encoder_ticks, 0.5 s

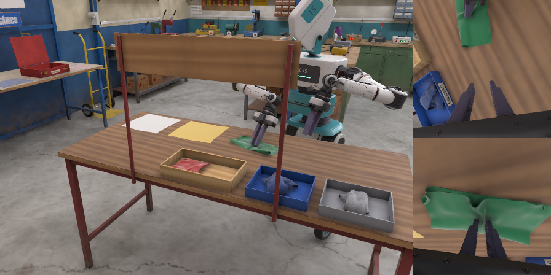R joints 75 16 -93 99 40 -83 -92, 534 -8 818, 56 1 -83, -1 100 0, 17. L joints 75 64 -64 120 80 -87 -37, 466 256 942, 32 -12 -94, -95 -2 -32, 37. Torso joints 316. Base. Camera 1784 999 1523, -62 -68 -39, -74 67 0
2905,2224,985,3179,2509,1105,1002,17,2907,2778,1318,3413,2955,1053,1632,37,316,0,0,2048

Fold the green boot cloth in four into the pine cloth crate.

2903,2224,984,3176,2510,1105,1006,30,2907,2777,1318,3412,2955,1053,1631,37,316,0,0,2048
